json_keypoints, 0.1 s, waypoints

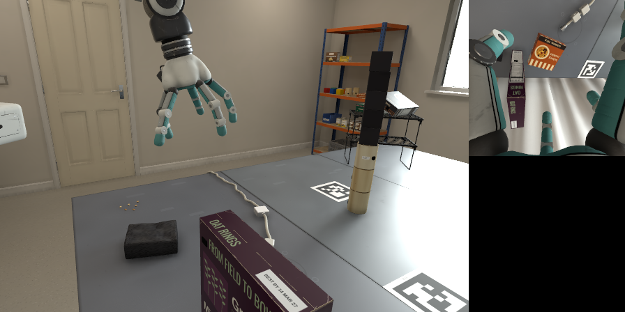R 538 307 470, 24 10 -97, 97 1 24, 137, tips 0 -77 147, 112 -36 129, 45 62 147, -45 62 147, -112 -36 129. Camera 773 -269 607, -25 92 -31, 96 27 2
{"arm": {"points": [510.1, 294.8, 586.2, 461.9, 305.7, 451.4, 614.9, 308.0, 489.0], "thumb": [0.0, -77.3, 146.9], "index": [112.5, -36.4, 128.8], "middle": [45.0, 61.9, 147.0], "ring": [-44.9, 61.8, 147.0], "little": [-112.5, -36.4, 128.8]}}

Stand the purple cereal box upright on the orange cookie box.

{"arm": {"points": [527.1, 281.9, 559.7, 496.6, 237.5, 429.4, 632.7, 282.4, 466.3], "thumb": [0.0, -72.5, 147.0], "index": [112.6, -36.8, 129.5], "middle": [41.6, 57.4, 147.0], "ring": [-42.8, 58.8, 147.0], "little": [-112.6, -36.8, 129.5]}}
